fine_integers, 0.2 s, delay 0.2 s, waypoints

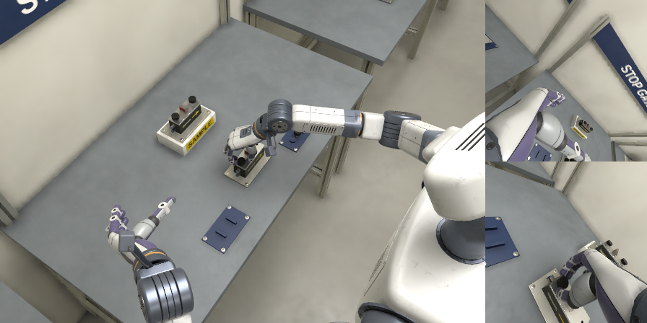R 605 -228 78, 0 0 -100, 88 47 0, 24, tips 15 27 124, 24 66 125, 6 66 125, -10 40 66, -21 39 59. L 554 182 442, 40 -88 -25, -79 -47 39, 96, tips 15 12 123, 21 -106 124, 4 -106 125, -13 -107 122, -28 -104 102. Camera 168 422 1175, 32 -48 -82, -84 -55 0
60463,-22777,7792,16121,26922,37,2416,1516,2671,12422,2397,6591,12526,627,6584,12465,-971,4013,6591,-2100,3896,5937,55431,18166,44236,18402,-6999,10881,9600,1503,1196,12310,2112,-10563,12425,399,-10617,12531,-1256,-10692,12153,-2815,-10436,10223

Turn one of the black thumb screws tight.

60455,-22756,7811,20708,23580,29,408,1678,4506,11939,2250,5665,12279,578,5807,12225,-970,4003,6408,-2095,3912,5832,55433,18177,44290,18402,-7000,10882,9600,1502,1196,12309,2112,-10563,12425,399,-10616,12531,-1257,-10692,12153,-2816,-10435,10223
